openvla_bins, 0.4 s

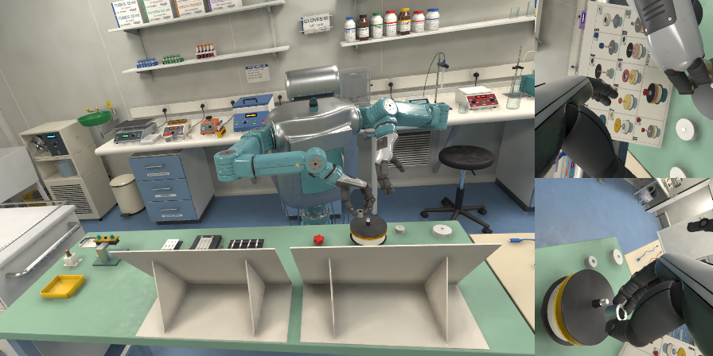R 294 105 997, 25 96 12, 96 -26 6, 18, tips 14 29 124, 21 63 125, 4 62 125. L 383 10 928, 51 85 12, 57 -44 70, 96, tips 16 26 115, 22 -120 115, 4 -120 117. Base. Camera 715, -14 -89 -44

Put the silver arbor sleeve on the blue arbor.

142 128 131 127 122 126 8 129 128 129 127 128 128 128 128 128 128 128 128 128 128 128 255 128 128 128 128 128 128 128 128 128 128 128 128
